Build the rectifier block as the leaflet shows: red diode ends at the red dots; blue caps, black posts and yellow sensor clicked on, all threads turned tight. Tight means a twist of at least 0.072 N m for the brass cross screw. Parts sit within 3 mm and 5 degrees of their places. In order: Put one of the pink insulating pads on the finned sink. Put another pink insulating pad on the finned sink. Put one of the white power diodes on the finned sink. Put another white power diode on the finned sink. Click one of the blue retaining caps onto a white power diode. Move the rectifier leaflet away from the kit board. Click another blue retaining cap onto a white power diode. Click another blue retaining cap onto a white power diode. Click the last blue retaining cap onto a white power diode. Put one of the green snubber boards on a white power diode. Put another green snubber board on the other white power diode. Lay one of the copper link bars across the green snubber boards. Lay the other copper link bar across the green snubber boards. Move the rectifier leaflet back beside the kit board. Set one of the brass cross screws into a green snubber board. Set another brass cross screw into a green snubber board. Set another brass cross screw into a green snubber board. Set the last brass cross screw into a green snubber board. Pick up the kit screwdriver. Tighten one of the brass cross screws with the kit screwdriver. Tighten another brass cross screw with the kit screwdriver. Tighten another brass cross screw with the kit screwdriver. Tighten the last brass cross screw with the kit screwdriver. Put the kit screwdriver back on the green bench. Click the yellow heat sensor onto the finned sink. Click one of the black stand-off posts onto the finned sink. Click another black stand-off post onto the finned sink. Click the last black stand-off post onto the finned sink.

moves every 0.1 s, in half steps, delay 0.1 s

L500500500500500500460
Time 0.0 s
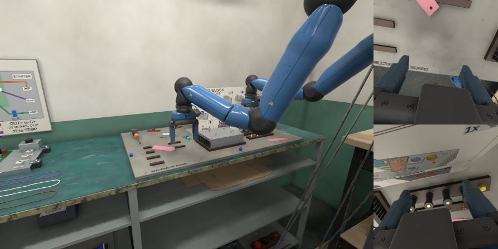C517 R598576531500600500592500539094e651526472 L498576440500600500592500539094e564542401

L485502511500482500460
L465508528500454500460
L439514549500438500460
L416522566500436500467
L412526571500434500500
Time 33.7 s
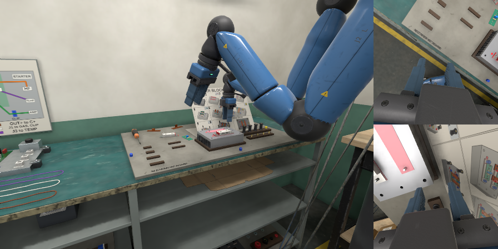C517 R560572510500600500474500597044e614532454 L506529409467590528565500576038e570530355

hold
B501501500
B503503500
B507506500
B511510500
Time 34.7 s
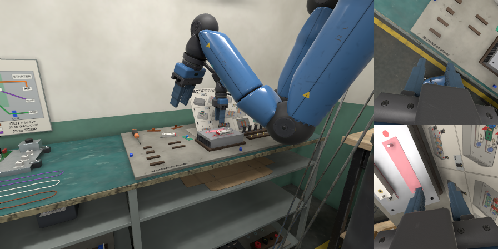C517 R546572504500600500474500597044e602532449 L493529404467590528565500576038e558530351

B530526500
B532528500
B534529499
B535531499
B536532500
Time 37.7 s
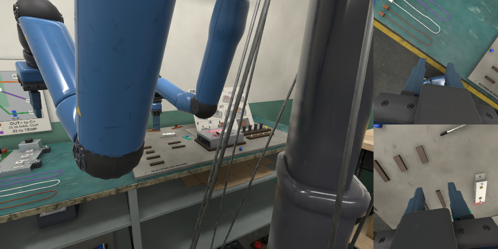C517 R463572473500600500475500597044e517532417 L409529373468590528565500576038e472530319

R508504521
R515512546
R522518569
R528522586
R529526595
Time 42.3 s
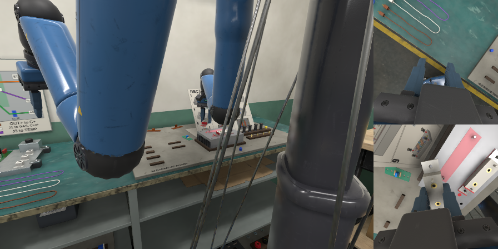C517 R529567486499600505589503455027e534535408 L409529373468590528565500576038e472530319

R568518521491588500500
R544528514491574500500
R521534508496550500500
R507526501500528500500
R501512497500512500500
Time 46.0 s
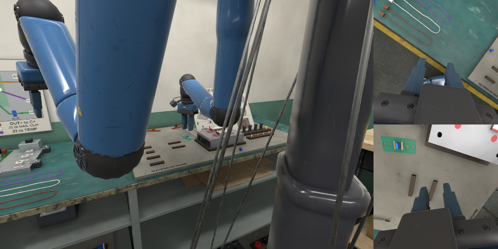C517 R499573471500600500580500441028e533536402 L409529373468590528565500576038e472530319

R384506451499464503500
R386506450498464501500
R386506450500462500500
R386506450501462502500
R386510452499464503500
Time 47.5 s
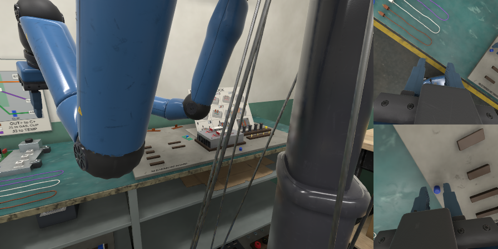C517 R438588445500600500599500516028e510531411 L409529373468590528565500576038e472530319

R501510497
R502522495
R502524495
R501522497
R502516499
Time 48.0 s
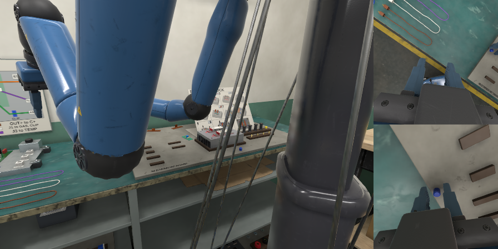C517 R438591444500600500599500516028e510532410 L409529373468590528565500576038e472530319

R500508500
hold
R500500500
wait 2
R500500500502500499478
hold
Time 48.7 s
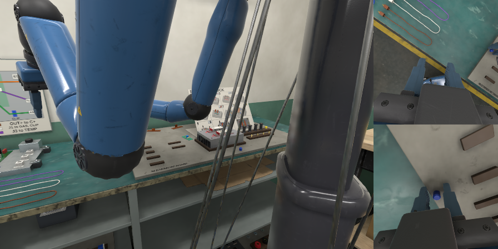C517 R438594444500600500599500516028e510532410 L409529373468590528565500576038e472530319

hold
hold
hold
hold
R503496501500502500500
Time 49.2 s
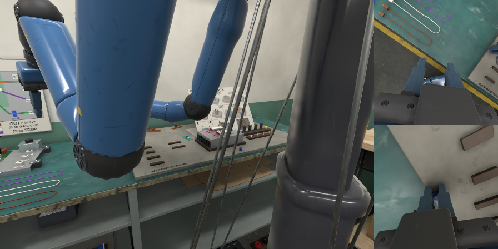C517 R438594444500600500599500516013e510532410 L409529373468590528565500576038e472530319

R519478507500510500500
R539460517500520500500
R571458533500528500500
R598464544500532500500
R614470550499534498500
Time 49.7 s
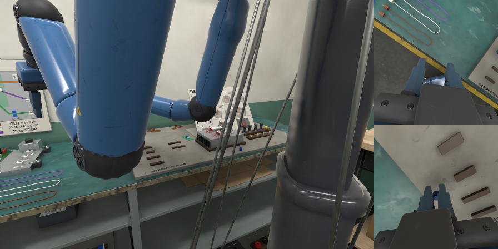C517 R446587448500600500600500502013e516533409 L409529373468590528565500576038e472530319

R619474554499534498500
R619476554499534498500
R618476553501534497500
R618476553501534497500
R618476553501536497500
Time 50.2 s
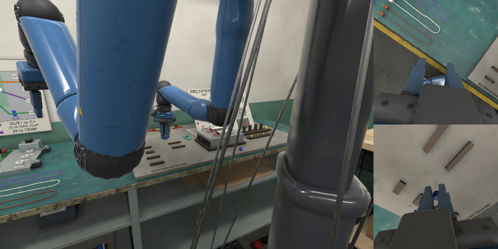C517 R478579462499600500596501471013e531535403 L409529373468590528565500576038e472530319

R619476554501536497500
R619476554501534497500
R619474554501534497500
R619474554501534497500
R619476554504534498500
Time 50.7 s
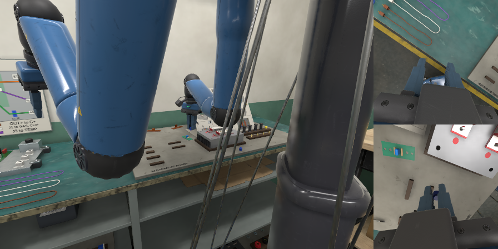C517 R510572476499600500581501441013e534536403 L409529373468590528565500576038e472530319

R620476556504534500500
R620480556504534498500
R616488553501534497500
R601506545496534497500
R581524535495532498500
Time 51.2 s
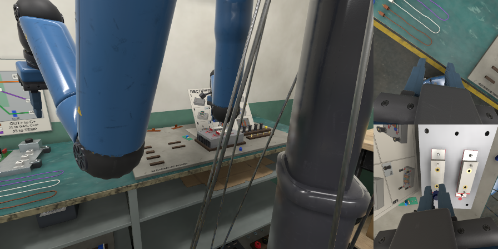C517 R539567489499600503560502420013e536534414 L409529373468590528565500576038e472530319

R547534520497524499500
R518534509500514500500
R503522501502506499500
hold
R500500500
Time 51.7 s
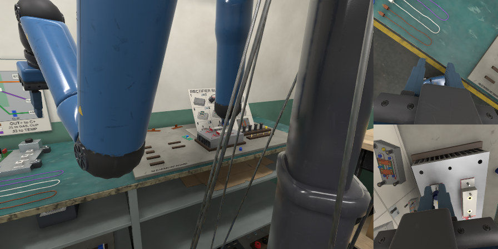C517 R554574495500600500541500409013e539533419 L409529373468590528565500576038e472530319

hold
hold
hold
R500504500
R500508500
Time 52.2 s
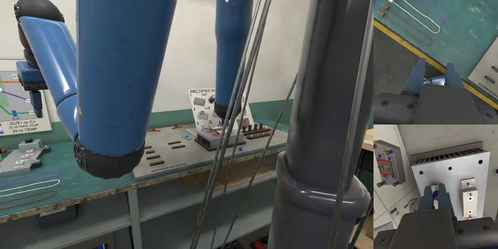C517 R554574495500600500542500409013e539533419 L409529373468590528565500576038e472530319

R502510499
R502510499
R500512500
R500516500
R500516500
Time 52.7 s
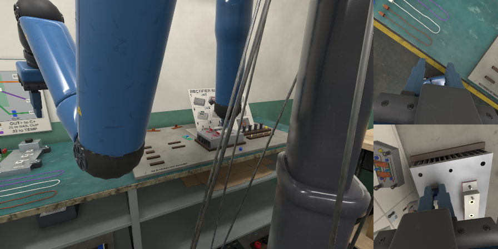C517 R554577495500600500542500409013e539533418 L409529373468590528565500576038e472530319

R500514500
hold
hold
R501508502
R501504502
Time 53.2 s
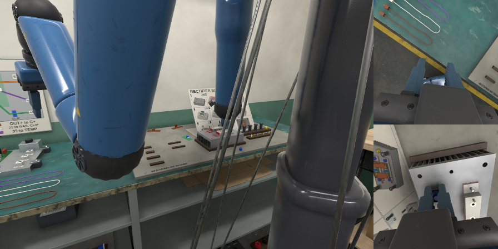C517 R554578495500600501542501409013e539533418 L409529373468590528565500576038e472530319

R500500500
R500496500
R500494500
R501494502500500500500
hold
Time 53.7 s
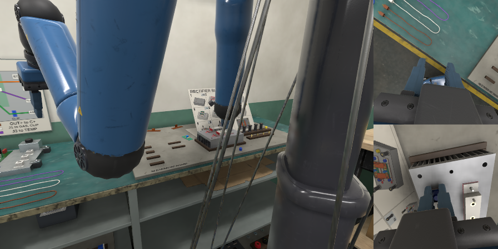C517 R554578495500600500542500409013e538534418 L409529374468590528565500576038e472530319

hold
R499498498
hold
hold
hold
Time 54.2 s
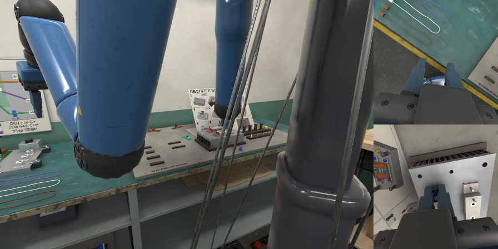C517 R554578495500600500542500409013e538534418 L409529374468590528565500576038e472530319

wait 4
R500498500500500500510
hold
hold
hold
R500498500
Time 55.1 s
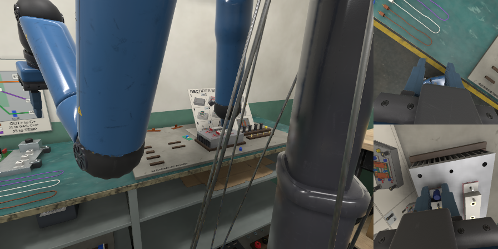C517 R554578495500600500542500409023e538534418 L409529373468590528565500576038e472530319

R500484500500498500500
R501466502498488496524
R502452510498460487500
R505442520499432479500
R503436534499422474500
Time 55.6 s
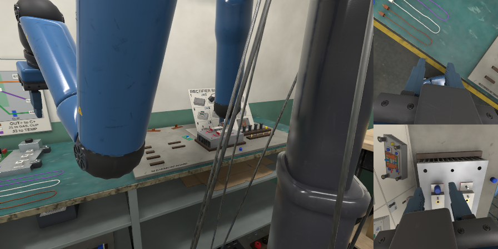C517 R554570497507600500560496420047e538533420 L409529373468590528565500576038e472530319

R500432547498422472500
R497434555493422470500
R497436559490424469500
R498438561485424467500
R499440563480426467500
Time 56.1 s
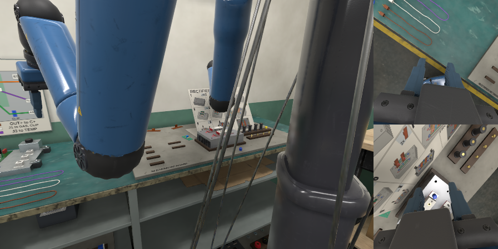C517 R554552511531595508594471482047e536530432 L409529373468590528565500576038e472530319

R499440563474428468500
R496440562465428468500
R495440560460430468500
R496440562457432470500
R496440562452434469500
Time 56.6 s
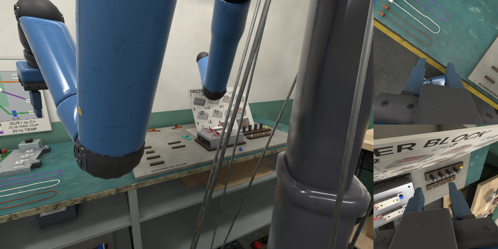C517 R554535528552585508569452555047e530520449 L409529373468590528565500576038e472530319

R496440562451434470500
R494444563451436470500
R495450564451440468500
R495462564450442469500
R497480559445444468500
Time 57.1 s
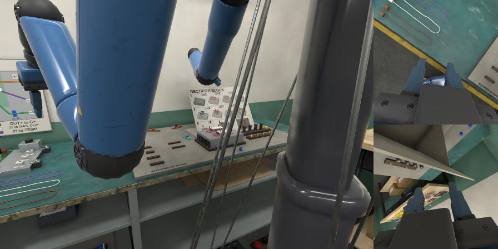C517 R552520546570571507510480597047e524506466 L409529373468590528565500576038e472530319

R498504543443446467500
R501522526441450468500
R503526512439454469500
R502520504442460472500
R500510500465476483500
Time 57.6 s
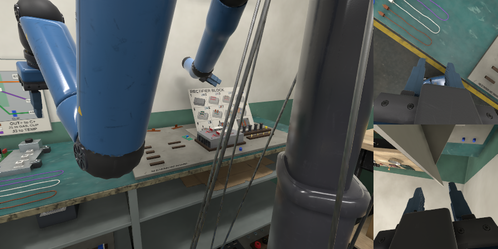C517 R552523554585552509467539586047e520498471 L409529373468590528565500576038e472530319

hold
hold
R502500499
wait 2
R502500499
hold
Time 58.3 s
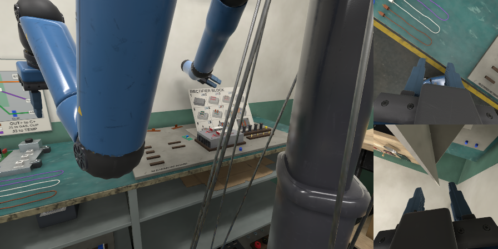C517 R553524554587549510464549579047e519498471 L409529373468590528565500576038e472530319

hold
R502500499
R504512494
R507522488
R507522488
R504518489
R503514492
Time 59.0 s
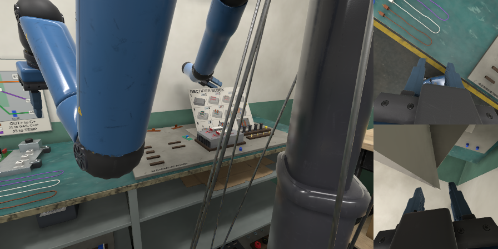C517 R554528552587549509464549579047e520501469 L409529373468590528565500576038e472530319

R503514492
hold
hold
hold
R500500500
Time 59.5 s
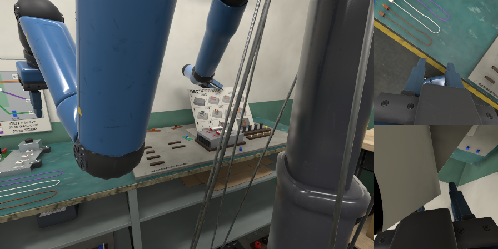C517 R554531551587549510464549579047e520503467 L409529373468590528565500576038e472530319

R500500500500500500460
R500500500500500500460
R500500500500500500460
hold
hold
R502498499500500500469
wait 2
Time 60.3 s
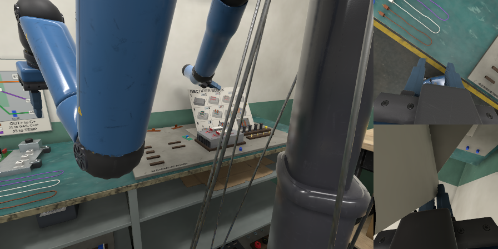C517 R554531551587549510464549579008e520503467 L409529373468590528565500576038e472530319

hold
hold
R501498497
R504486489505500502500
R509470478509500505500
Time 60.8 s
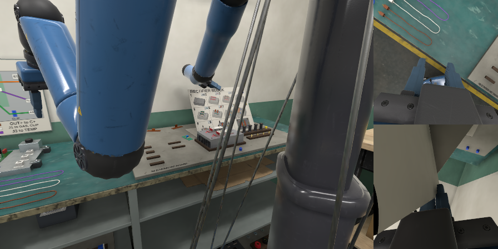C517 R554530551587549510464549579007e520503467 L409529373468590528565500576038e472530319

R517446465514500507500
R522424452519500507500
R522414448519500507500
R517416452517500508500
R504430463512498503500
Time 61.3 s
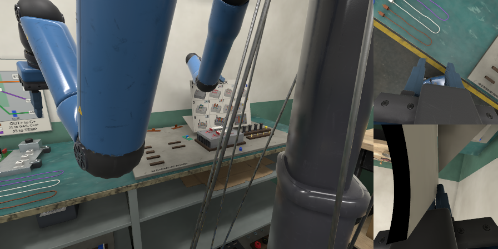C517 R558515541583553518460534585007e524513458 L409529374468590528565500576038e472530319

R489448472507496501500
R474472477502494499500
R461488474500490500500
R451496466500486500500
R445498460500484500500
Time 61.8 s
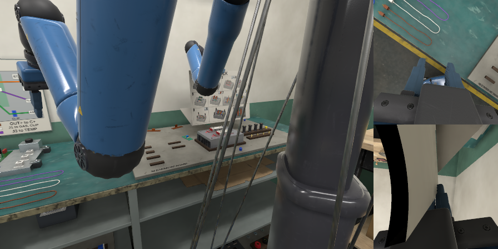C517 R554504533580554526454528584007e522517453 L409529374468590528565500576038e472530319

R437500455499480498500
R428500450499478498500
R421500446500478500500
R416500445500476500500
R409500444500474500500
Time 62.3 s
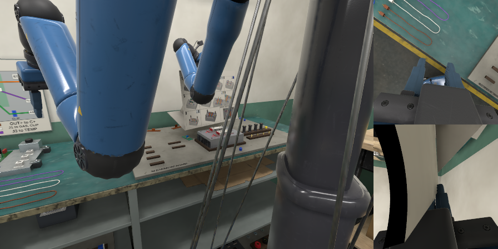C517 R535504520574554541438528574007e517524440 L409529373468590528565500576038e472530319

R402502443500472500500
R398502440500470500500
R394500440500470500500
R388500440500468500500
R384502442500468500500
